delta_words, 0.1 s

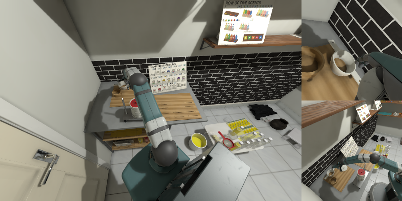R -250 677 810, 0 100 0, -39 0 92, 96, tips 15 -25 116, 21 119 116, 4 119 118. Base. Head -39 49. Camera 1598, 0 75 66, 100 0 0

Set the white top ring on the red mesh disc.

R left 11 down 16 away 23 tipaway 0t500499500i500500500m500500500 B500500500
